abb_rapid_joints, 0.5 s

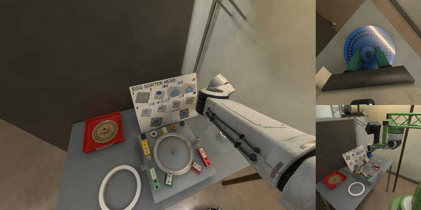R joints 20 65 98 57 123 54 -44, 827 -499 846, 25 -25 -94, -71 -70 0, 43. Torso joints 525. Base. Camera 509 154 1444, 57 -35 -75, -52 -85 0
MoveAbsJ [19.8,64.8,98.3,57.2,122.9,54.1,-43.9], vmax, fine, tool0;
g_MoveTo 43.5;
Set_torso [525.1];
Set_base [0.0,0.0,0.0];

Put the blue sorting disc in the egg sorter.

MoveAbsJ [17.0,67.5,97.5,63.8,122.8,58.5,-45.7], vmax, fine, tool0;
g_MoveTo 33.2;
